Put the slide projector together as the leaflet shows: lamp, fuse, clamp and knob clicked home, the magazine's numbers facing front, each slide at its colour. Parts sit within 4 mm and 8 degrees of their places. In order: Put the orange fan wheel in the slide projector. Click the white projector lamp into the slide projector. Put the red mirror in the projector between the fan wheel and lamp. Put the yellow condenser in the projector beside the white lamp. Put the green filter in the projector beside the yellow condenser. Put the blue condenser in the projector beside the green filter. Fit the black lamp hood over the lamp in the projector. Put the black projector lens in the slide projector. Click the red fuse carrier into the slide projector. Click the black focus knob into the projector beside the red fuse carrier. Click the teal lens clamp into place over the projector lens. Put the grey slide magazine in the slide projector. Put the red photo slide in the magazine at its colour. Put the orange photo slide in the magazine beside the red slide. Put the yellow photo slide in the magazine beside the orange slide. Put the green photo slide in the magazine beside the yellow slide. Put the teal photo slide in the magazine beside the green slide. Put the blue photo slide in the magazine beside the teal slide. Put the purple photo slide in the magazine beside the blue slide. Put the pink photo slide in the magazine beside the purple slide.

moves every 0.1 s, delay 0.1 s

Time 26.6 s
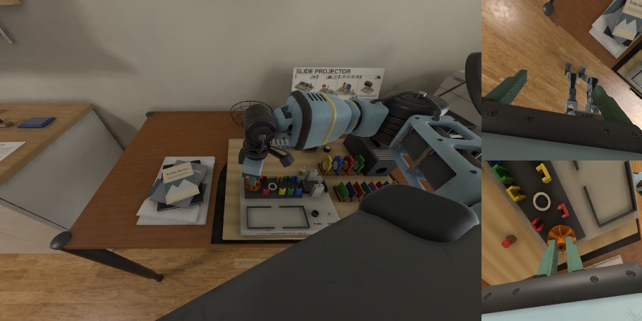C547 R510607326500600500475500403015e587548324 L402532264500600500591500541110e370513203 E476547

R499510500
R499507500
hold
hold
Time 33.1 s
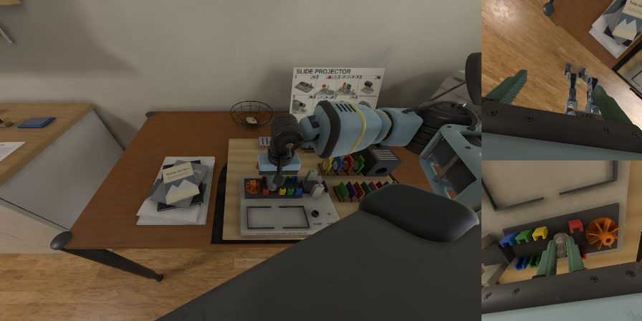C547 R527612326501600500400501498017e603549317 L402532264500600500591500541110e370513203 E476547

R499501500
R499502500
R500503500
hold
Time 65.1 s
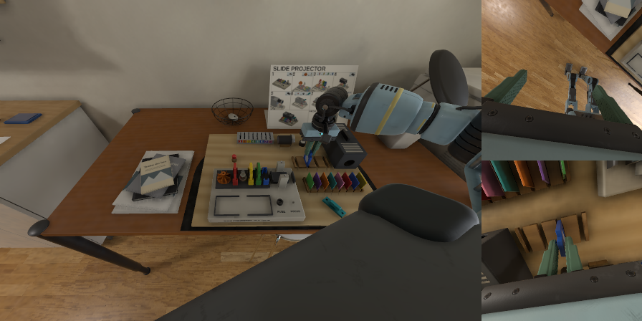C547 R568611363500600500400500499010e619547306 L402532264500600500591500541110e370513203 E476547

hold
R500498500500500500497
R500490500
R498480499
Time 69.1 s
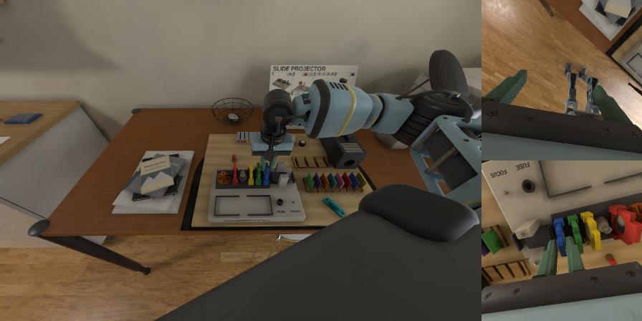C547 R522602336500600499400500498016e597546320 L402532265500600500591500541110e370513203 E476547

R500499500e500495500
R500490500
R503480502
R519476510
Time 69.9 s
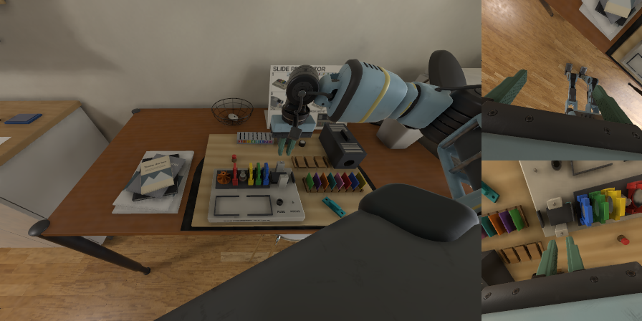C547 R539592345499600499400499498016e607542315 L402532265500600500591500541110e370514203 E476547

R555500529
R555500528
R556500528
R556500529500501499500e512497489
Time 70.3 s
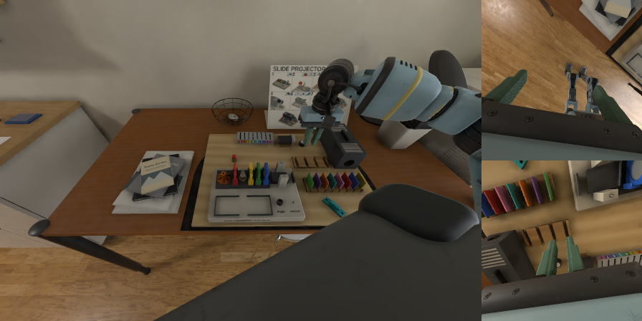C547 R563592357500600500400500499016e619543306 L402532265500600500591500541110e370514203 E476547

R555500529e509496491
R554499528
R555499528
R553500527
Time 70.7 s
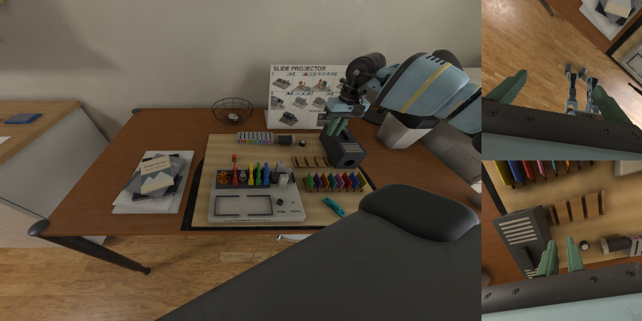C547 R588591370500600500400500499016e623541302 L402532264500600500591500541110e370513203 E476547

R550502526500501499500
R534508518
R516513509
R506509504
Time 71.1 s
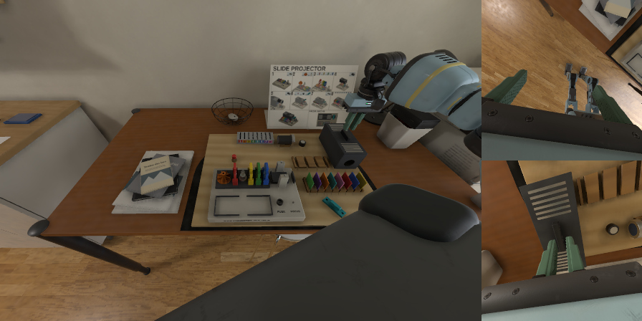C547 R606593379500600500400500500016e621542303 L402532264500600500591500541110e370513203 E476547

R501503501
hold
hold
hold
hold
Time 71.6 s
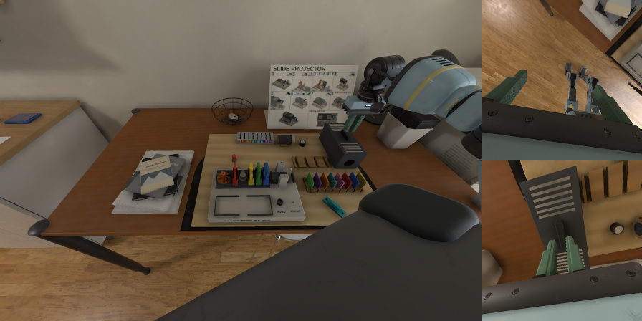C547 R607595379500600500400500500016e621543304 L402532264500600500591500541110e370513203 E476547

R499500500500500500510
hold
hold
hold
R500504500
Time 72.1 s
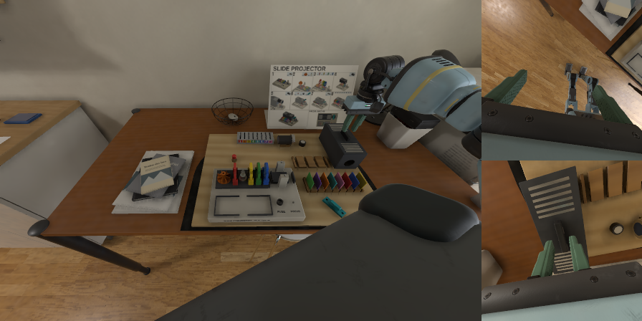C547 R607595379500600500400500500026e621543304 L402532264500600500591500541110e370513203 E476547

R499511499500499501500
R499515499
R500516500
R500513500
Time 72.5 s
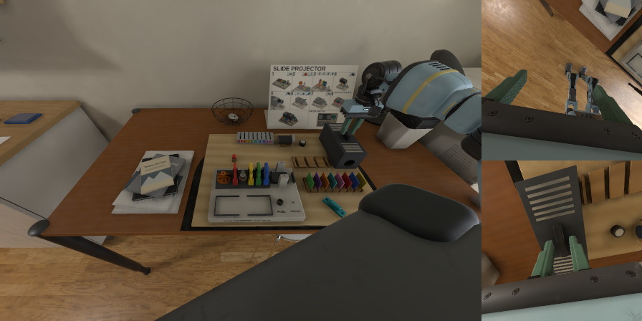C547 R606599379499600500400499499026e621544303 L402532264500600500591500541110e370513203 E476547

hold
hold
hold
R500500500500500500492
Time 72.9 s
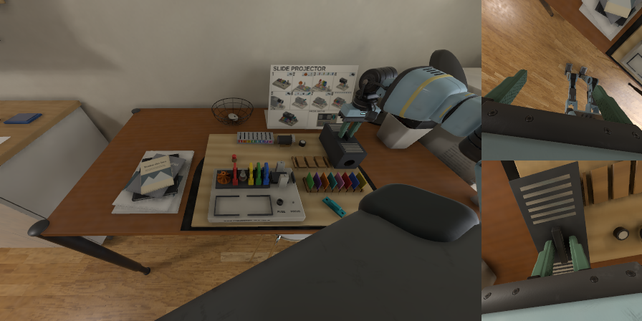C547 R606602379499600500400499500026e621545304 L402532264500600500591500541110e370513203 E476547

hold
R500500500500500500492
R500500500500500500492
R500500500500500500494
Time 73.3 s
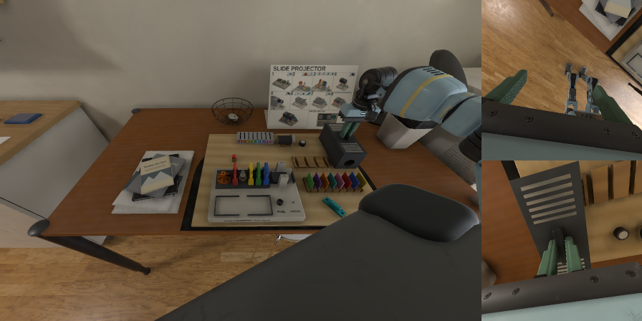C547 R606602379499600500400499500012e621545303 L402532264500600500591500541110e370513203 E476547

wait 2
R500500500500500500495
R500494500
R500482500
R496467499500498500500
R488453496500495500500
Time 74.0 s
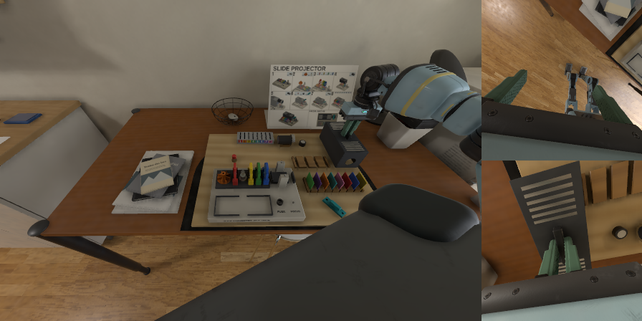C547 R606599379499600500400499499012e621544303 L402532264500600500591500541110e370513203 E476547

R474454489500489500500e501486499
R455470481500481500500
R444483476500476499500
R441488474499475499500
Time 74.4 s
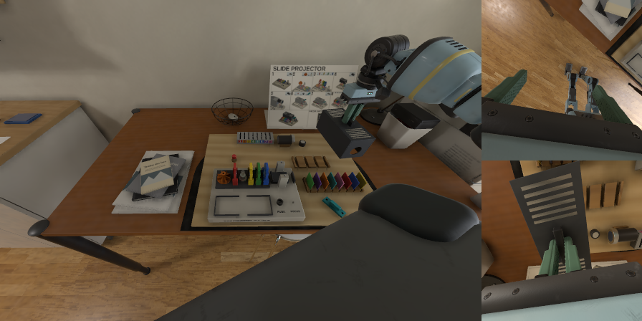C547 R595582374500600500402500482012e622539303 L402532265500600500591500541110e370513203 E476547

R441489474499475499500
R440490474499474499500
R439490474500473499500e484493514
R440490474500474499500e478491517
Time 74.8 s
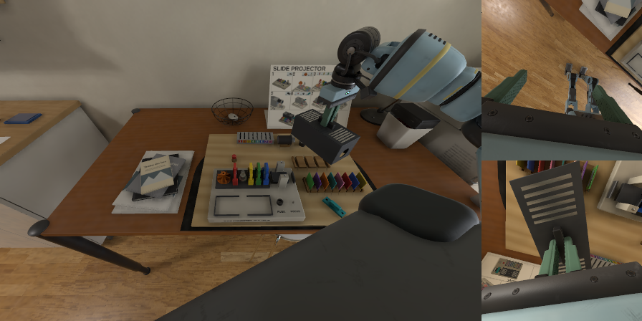C547 R569577363502600500416502446012e618538307 L402532264500600500591500541110e370513203 E476547

R440488474500474499500e474493519
R440488475500474499500e470492520
R440490475500474499500e466491520
R440490475501475500500
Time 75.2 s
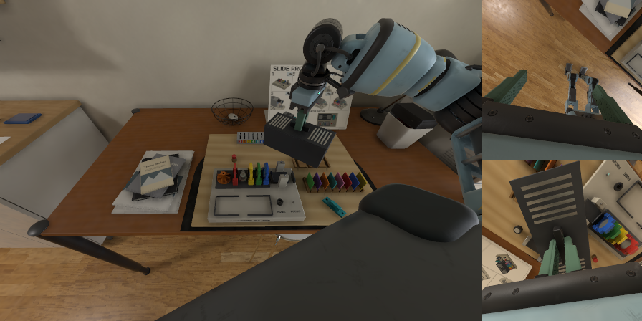C547 R543572351504600502444504417012e606534315 L402532264500600500591500541110e370513203 E476547

R440493474501474500500
R440497474501474499500
R444502476501476500500
R452511479500480500500e461500510
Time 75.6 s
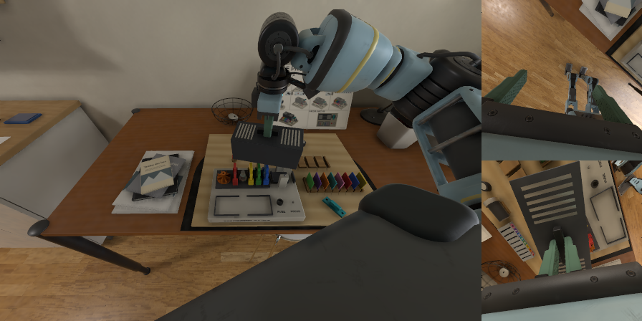C547 R516569340504600506481506402012e588532323 L402532264500600500591500541110e370513203 E476547

R468522486500486500500e475506506
R485532493500493501500e491512503
R496535498e499517502
R501531500e502516501
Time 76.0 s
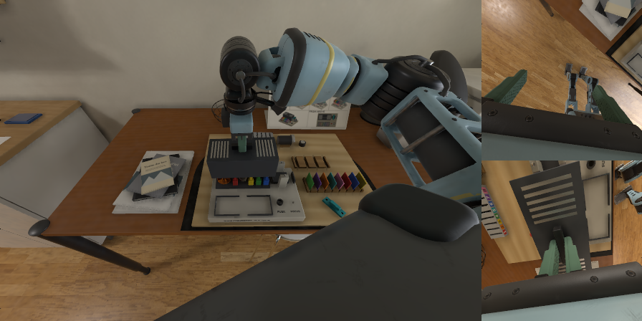C547 R501579334503600507503507400012e576534326 L402532265500600500591500541110e370514203 E476547

R501519500
R500507500
hold
hold
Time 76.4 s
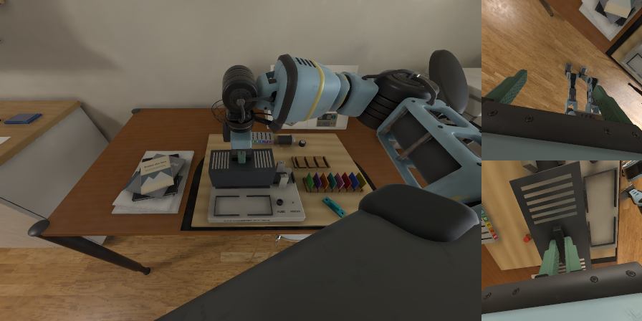C547 R501588334503600507503507400012e576539326 L402532265500600500591500541110e370513203 E476547

hold
hold
R500502500
R499505500499500499500
R499506500
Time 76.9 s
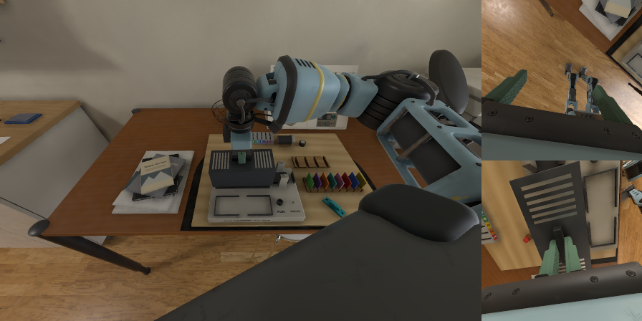C547 R501589334503600507503507400012e577539326 L402532265500600500591500541110e370513203 E476547

R499506500500500500500
R500506500
R501505500
R502503501
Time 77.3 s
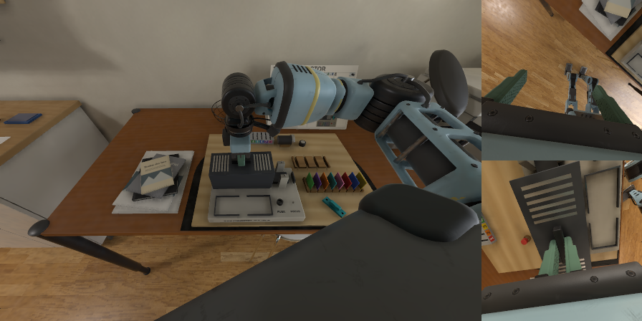C547 R501592334503600506503506400012e576541327 L402532265500600500591500541110e370513203 E476547

R503502503
R503502504499500500500
R502503504497500501500
R501505504496500501500
